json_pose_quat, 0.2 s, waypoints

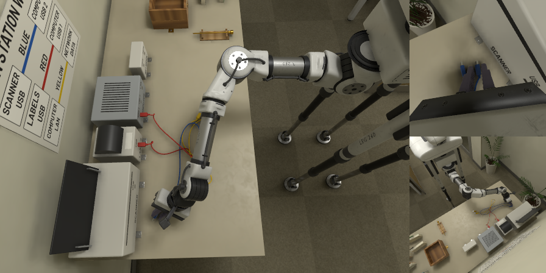R 855 376 42, 58 26 -77, 79 -41 46, 18. Base. Camera 688 420 890, 0 -35 -94, -100 3 -2
{"arm": {"position": [0.855, 0.376, 0.042], "rotation": [0.066, 0.771, 0.540, 0.331], "gripper": 0.018}, "base": [0.000, 0.000, 0.000]}

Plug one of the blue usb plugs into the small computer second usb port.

{"arm": {"position": [0.854, 0.376, 0.025], "rotation": [0.069, 0.775, 0.533, 0.331]}}
